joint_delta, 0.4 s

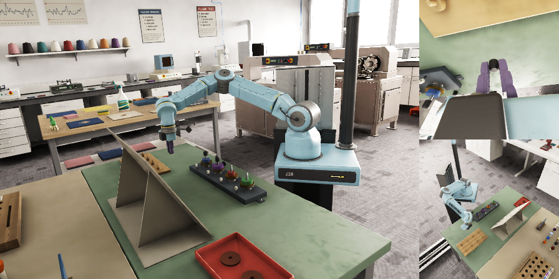R joints -68 -67 -110 87 -90 87 -18, 200 -564 63, -1 0 -100, -64 -77 1, 16. Torso joints 525. Base. Camera 1317 25 481, -90 -32 -29, -31 95 -8

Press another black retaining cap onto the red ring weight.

R504551559638516497637484 B500500500
